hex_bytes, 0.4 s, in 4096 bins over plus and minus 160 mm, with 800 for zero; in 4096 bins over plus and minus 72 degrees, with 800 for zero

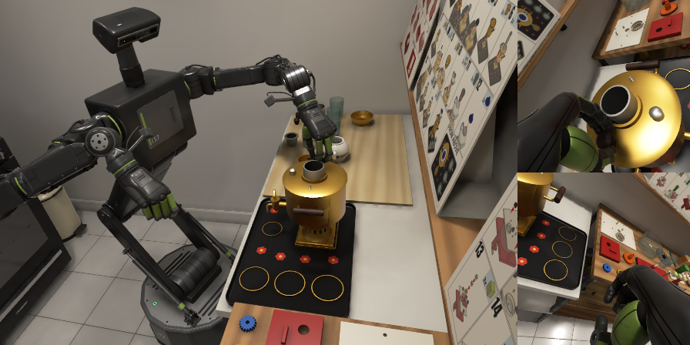R -301 570 689, 0 100 0, 83 0 -55, 8, tips 17 31 106, 18 64 108, 7 43 74, -10 41 66, -22 39 60. L 96 579 901, -1 100 0, -49 -1 87, 20, tips 15 -30 125, 24 -62 125, 5 -67 126, -10 -43 56, -22 -42 51. Base. Camera 827, -7 56 82, 99 12 0

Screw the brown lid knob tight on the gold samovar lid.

8048007FF800800800EB98008008008008008008008008008008008008008008008167EE7FA8067F73A2A997FE8458028027AB80F80C7E18038028158327F9814833800800800
